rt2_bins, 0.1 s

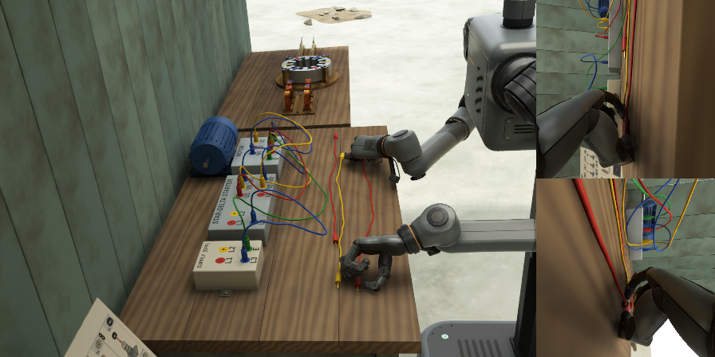R 386 -263 6, 2 -77 -64, 96 -16 22, 9, tips 16 28 107, 26 65 109, 6 43 75, -13 41 66. L 418 337 6, 49 58 -64, -85 49 -20, 14, tips 16 -25 107, 26 -68 109, 6 -44 75, -13 -40 67. Base. Camera 405 1353 814, 15 -87 -47, -99 -12 -10

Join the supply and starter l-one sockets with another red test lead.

0 128 128 128 128 128 128 229 129 130 128 128 127 128 128 128 128 128 128 128 128 128 128 128 128 128 214 128 126 128 128 130 128 128 128 128 128 128 128 128 128 128
